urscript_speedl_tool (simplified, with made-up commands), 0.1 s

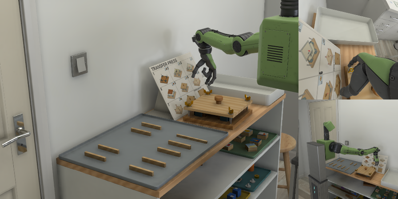R 239 614 2176, -50 86 -14, 81 52 28, 45, tips 15 8 124, 21 96 125, 6 40 64, -13 93 122. Base. Camera 766, -1 31 95, 100 2 0

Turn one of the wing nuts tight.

speedl(in_tool([-0.037, 0.020, -0.017, -0.05, -0.88, -1.24]), a=5)
rq_move(136)
set_thumb([0.000, 0.000, 0.000])
set_index([0.000, 0.000, 0.000])
set_middle([0.000, 0.000, 0.000])
set_ring([0.000, 0.000, 0.000])
set_base([0.000, 0.000, 0.00])
